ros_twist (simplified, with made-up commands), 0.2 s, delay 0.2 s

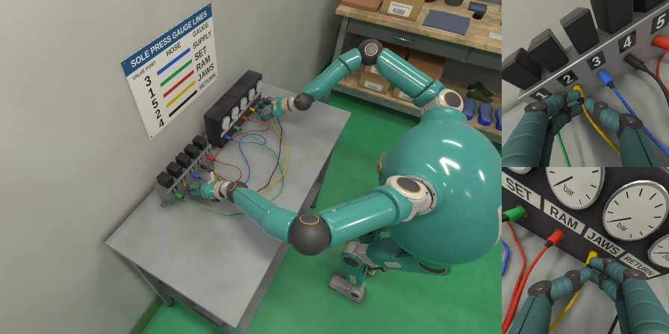R 739 -30 48, 83 12 -54, 41 -79 46, 0, tips 0 1 136, 12 14 146, -12 9 147. L 699 450 47, 84 2 -54, -27 -85 -45, 2, tips 0 7 143, 12 -15 147, -12 -10 147. Base. Camera 181 844 945, 35 -51 -78, -82 -57 1

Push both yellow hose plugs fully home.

right_twist: {linear: {x: 0.000, y: 0.000, z: 0.000}, angular: {x: 0.00, y: 0.00, z: 0.00}}
right_gripper: {position: 0.000}
right_thumb: {thumb_x: 0.000, thumb_y: 0.000, thumb_z: 0.000}
right_index: {index_x: 0.000, index_y: 0.003, index_z: 0.005}
right_middle: {middle_x: 0.000, middle_y: 0.025, middle_z: 0.013}
left_twist: {linear: {x: 0.000, y: 0.000, z: 0.000}, angular: {x: 0.00, y: 0.00, z: 0.00}}
left_gripper: {position: 0.000}
left_thumb: {thumb_x: 0.000, thumb_y: -0.031, thumb_z: 0.012}
left_index: {index_x: 0.000, index_y: -0.009, index_z: 0.000}
left_middle: {middle_x: 0.000, middle_y: 0.008, middle_z: -0.007}
cmd_vel: {linear: {x: 0.000, y: 0.000}, angular: {z: 0.00}}
